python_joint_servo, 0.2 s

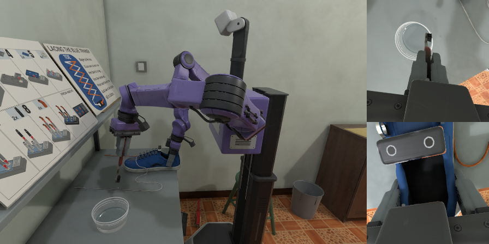R joints 137 -8 38 130 -91 -33 137, 349 -44 43, 29 1 -96, 1 -100 -1, 73. L joints 137 52 50 110 -50 -88 23, 511 248 241, 22 4 -98, -76 -62 -19, 9. Torso joints 739. Base. Camera 321 885 567, -4 -95 -31, -100 4 2
right.servo_j([2.395, -0.139, 0.671, 2.275, -1.597, -0.583, 2.399])
right.gripper.move(0.073)
left.servo_j([2.391, 0.906, 0.865, 1.919, -0.867, -1.537, 0.400])
left.gripper.move(0.009)
torso.move(0.739)
base.move(0.000, 0.000, 0.000)

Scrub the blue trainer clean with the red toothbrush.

right.servo_j([2.377, -0.148, 0.661, 2.263, -1.593, -0.580, 2.401])
right.gripper.move(0.063)
left.servo_j([2.244, 0.663, 1.011, 1.803, -0.785, -1.556, 0.137])
left.gripper.move(0.000)
torso.move(0.738)
